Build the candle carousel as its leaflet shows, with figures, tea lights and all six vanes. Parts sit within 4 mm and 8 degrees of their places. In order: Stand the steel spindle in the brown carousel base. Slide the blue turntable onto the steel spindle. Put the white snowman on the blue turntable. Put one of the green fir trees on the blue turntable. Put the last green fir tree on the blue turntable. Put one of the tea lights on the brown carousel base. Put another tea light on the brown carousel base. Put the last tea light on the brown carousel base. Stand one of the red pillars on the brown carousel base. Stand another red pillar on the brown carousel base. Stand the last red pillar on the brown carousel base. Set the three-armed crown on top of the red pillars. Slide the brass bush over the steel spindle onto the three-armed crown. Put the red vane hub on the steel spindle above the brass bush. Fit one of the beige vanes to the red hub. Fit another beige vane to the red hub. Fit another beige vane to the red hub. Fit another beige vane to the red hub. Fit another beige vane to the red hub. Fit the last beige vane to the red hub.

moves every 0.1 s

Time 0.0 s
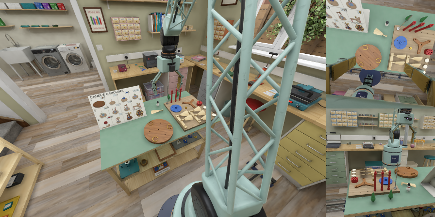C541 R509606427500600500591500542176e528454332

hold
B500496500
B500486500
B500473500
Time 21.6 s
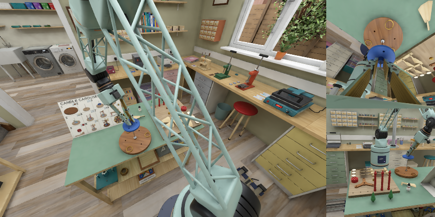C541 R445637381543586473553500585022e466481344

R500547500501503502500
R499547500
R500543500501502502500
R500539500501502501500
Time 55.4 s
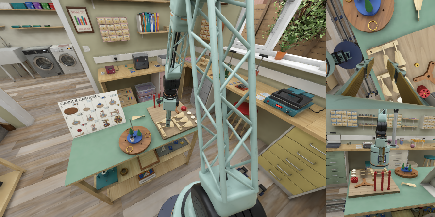C541 R513659401498600500508500600054e524467354

R558510519501510497500
R559510519500510497500
R559511518500509497500
R559511518501509497500
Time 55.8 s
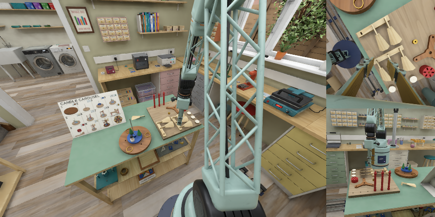C541 R537663409498600499522501598054e540470362

R560510518501510497500
R560510518501510497500
R558510518501510497500
R552510516501509497500
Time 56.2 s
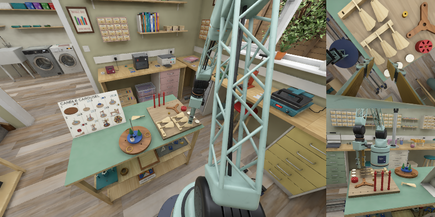C541 R562667416498600500535501594054e557476367

R544508514501507498500
R531506510501505498500
R520504506500503497500
R509502503
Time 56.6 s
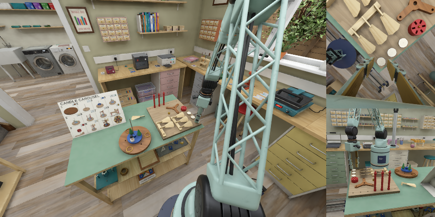C541 R576670421498600500543501590054e566479370

hold
hold
R500500499501500499500
hold
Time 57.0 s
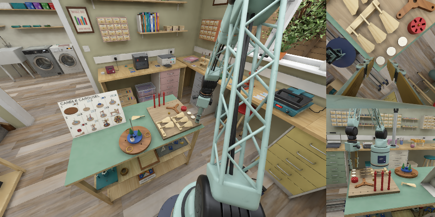C541 R577670421500600500543500590054e566479370

R500500500
hold
hold
R500504500
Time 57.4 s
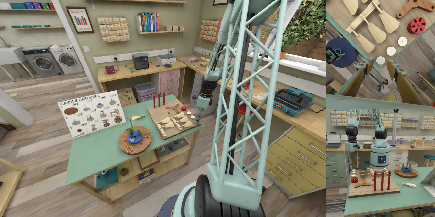C541 R577670421500600500543500590054e565479370

R500508501
R500513501
R500515500
R500514500
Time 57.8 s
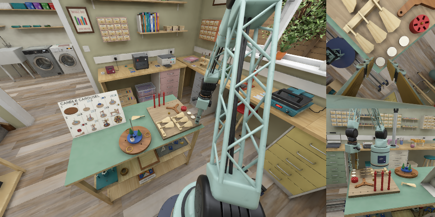C541 R577675421500600500543500590054e566482374

R500509500
R500504500
hold
R500500500
R500500500500500500474
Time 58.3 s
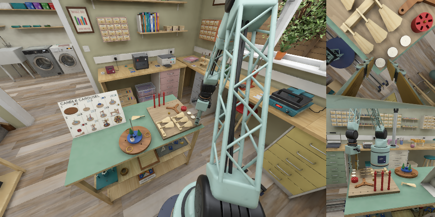C541 R577677421500600500543500590054e567484376

hold
hold
hold
hold
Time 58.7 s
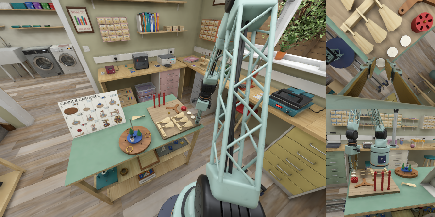C541 R577677421500600500543500590037e567484376

hold
hold
hold
R500492500
R498482499
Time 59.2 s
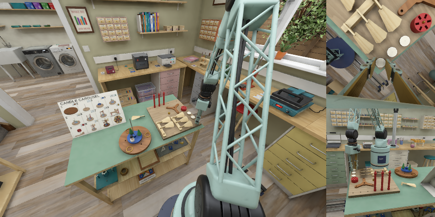C541 R577675421500600500543500590037e566483375

R491470496500499500500
R481466494500498500500
R464474488499496500500
R450488484499495500500
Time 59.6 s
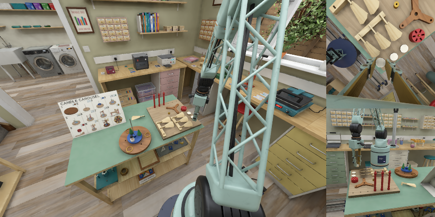C541 R566663417501600501539498592037e559474365

R441498482499494500500
R439501480499494501500
R439502480499494502500
R439502480498493503500
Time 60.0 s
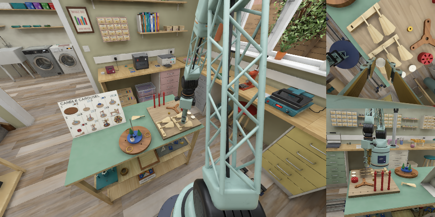C541 R540663409503600501531498595037e541471362

R438502479498493503500
R438502480499494503500
R438502479499494503500
R439502479499493503500
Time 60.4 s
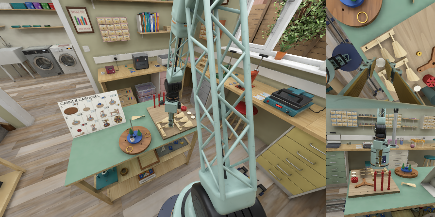C541 R514664401502600501522498598037e524470359

R439503480499493503500
R438505480499494502500
R438508480499495502500
R439512480498495503500
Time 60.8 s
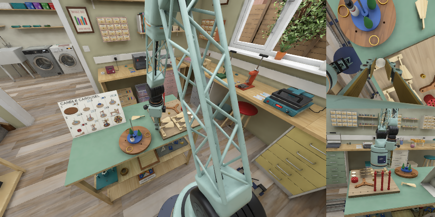C541 R488666393503600502513498599037e505471355

R446514482498496503500
R454515486499497503500
R467512490
R480509494
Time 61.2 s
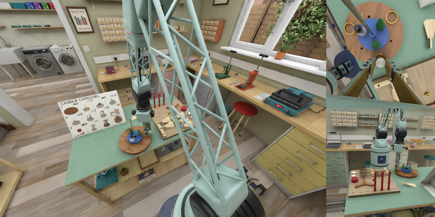C541 R471672388502600501510499600037e490475354

R491504497
hold
hold
hold
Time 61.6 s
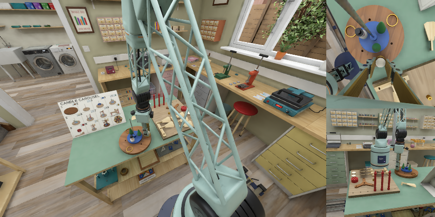C541 R469672387500600501510499600037e489476354

hold
R500503499
R500506499
R500507499
